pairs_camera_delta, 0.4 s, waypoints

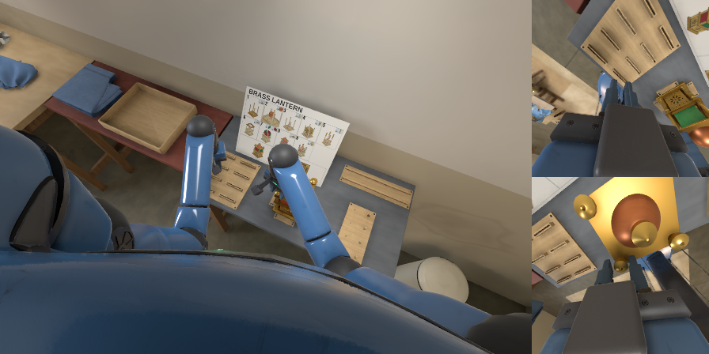R 43 50 824, -1 45 89, 74 60 -30, 31. L -179 -35 867, 0 44 90, 98 -16 8, 13. Base. Camera 948, 0 -45 -89

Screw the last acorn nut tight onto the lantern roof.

R: position x=+0 y=+0 z=+0 rotation rx=+0.1 ry=-21.9 rz=-43.8 | L: position x=+0 y=+0 z=+0 rotation rx=-0.3 ry=+0.5 rz=+0.8 | base forward=+0 left=+0 turn_left=+0.0
